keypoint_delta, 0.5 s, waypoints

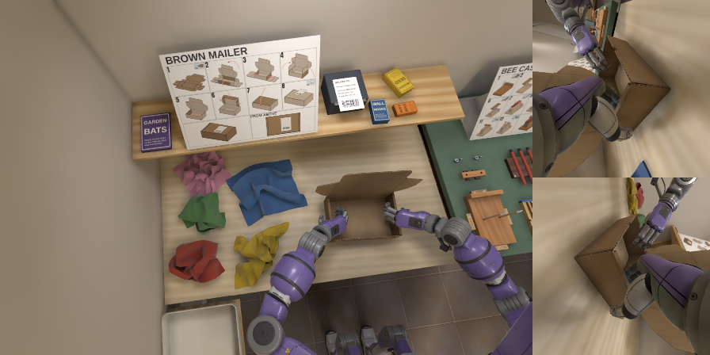R 468 1161 260, -5 78 62, -100 -1 -6, 43, tips 15 18 124, 21 76 125, 4 76 125, -13 76 122. L 223 1159 237, -7 78 62, -99 1 -12, 43, tips 15 -18 124, 21 -76 125, 4 -76 125, -13 -76 122. Base. Camera 1216, -1 95 32, 100 1 0

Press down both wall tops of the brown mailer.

R502440523509540423500541420t500500500i500500500m500500500r500500500 L493440523503541423513543422t500500500i500500500m500500500r500500500 B500500500
